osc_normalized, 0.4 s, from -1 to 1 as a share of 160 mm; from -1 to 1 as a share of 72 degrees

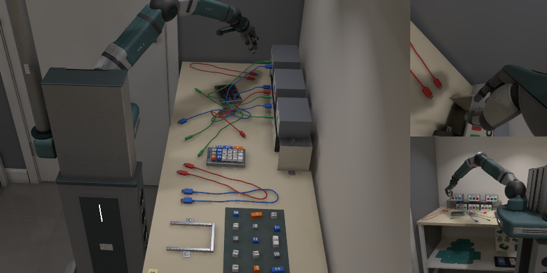R 599 -522 178, -9 -40 -91, 96 -27 3, 12, tips 15 28 124, 15 65 125, 6 43 74. Base. Camera -1376 -426 1184, 80 5 -60, 6 -100 0

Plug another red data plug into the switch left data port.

[0.216, 0.039, -0.484, 0.048, 0.002, -0.017, 0.71, 0.000, 0.000, 0.000, 0.000, 0.000, 0.000, 0.000, 0.000, 0.000, 0.000, 0.000, 0.000]
